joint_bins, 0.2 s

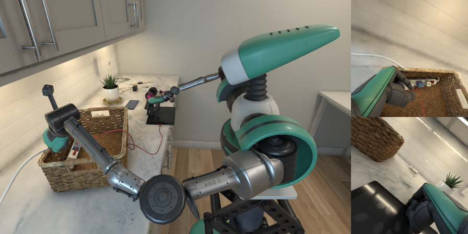R joints 50 97 -66 100 119 -12 -31, 512 -476 925, 35 6 -93, 92 17 36, 0, tips 21 44 80, 16 53 126, 6 43 75, -10 40 66, -23 39 60. L joints 84 28 -54 68 74 -70 80, 683 69 1109, 2 -82 -57, -84 -32 43, 0, tips 15 -37 124, 16 -57 125, 6 -44 74, -10 -40 66, -21 -39 60. Torso joints 258. Base. Camera 260 626 1494, 7 -88 -47, -100 -8 1

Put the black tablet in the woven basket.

135 140 116 139 148 132 110 0 128 128 128 128 128 128 128 128 128 128 128 128 128 128 128 128 128 128 128 128 128 128 1 128 128 128 128 128 128 128 128 128 128 128 128 128 128 128 128 128 128 128
